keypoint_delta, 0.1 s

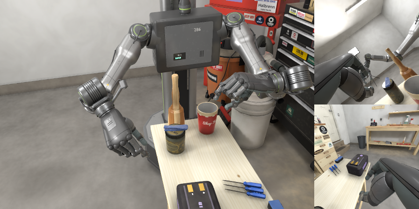R -78 572 627, 57 82 10, 16 0 -99, 23, tips 17 27 148, 18 84 149, 7 52 89, -12 48 79, -25 47 71. L 197 490 752, -70 71 -6, 71 71 1, 23, tips 18 -27 148, 18 -84 149, 7 -52 89, -12 -48 78, -26 -47 71. Camera 714, -3 55 84, 100 6 0

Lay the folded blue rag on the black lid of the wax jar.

R501500501t500500500i500500500m500500500r500500500l499500499 L500500500503504500497497500t500500500i500500500m500500500r500500500l500500500
